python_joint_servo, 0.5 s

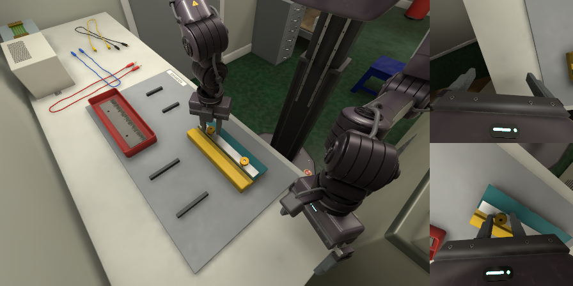R joints 90 27 -125 100 -56 -6 -46, 424 -119 57, 1 0 -100, -46 89 0, 35. L joints 11 7 -11 97 25 -93 -48, 549 236 110, 26 8 -96, -52 -82 -21, 110. Torso joints 832. Base. Camera 734 173 554, -44 -40 -80, -66 75 -1
right.servo_j([1.579, 0.463, -2.177, 1.746, -0.971, -0.101, -0.802])
right.gripper.move(0.035)
left.servo_j([0.196, 0.114, -0.184, 1.698, 0.428, -1.622, -0.832])
left.gripper.move(0.110)
torso.move(0.832)
base.move(0.000, 0.000, 0.000)

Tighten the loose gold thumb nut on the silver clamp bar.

right.servo_j([1.590, 0.460, -2.190, 1.747, -0.960, -0.088, -1.812])
right.gripper.move(0.000)
left.servo_j([0.202, 0.117, -0.201, 1.693, 0.496, -1.624, -0.884])
